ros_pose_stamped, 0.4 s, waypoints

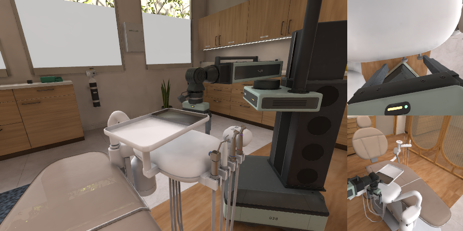R 456 390 719, 0 0 -100, 87 -49 0, 110. Camera 415 1087 1016, 19 -94 -29, -98 -19 -4
pose: {position: {x: 0.4557, y: 0.3897, z: 0.7194}, orientation: {x: 0.862, y: 0.507, z: -0.002, w: 0.000}}
gripper: {position: 0.1100}

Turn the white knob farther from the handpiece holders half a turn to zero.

pose: {position: {x: 0.4579, y: 0.3848, z: 0.7199}, orientation: {x: 0.862, y: 0.508, z: -0.001, w: 0.000}}
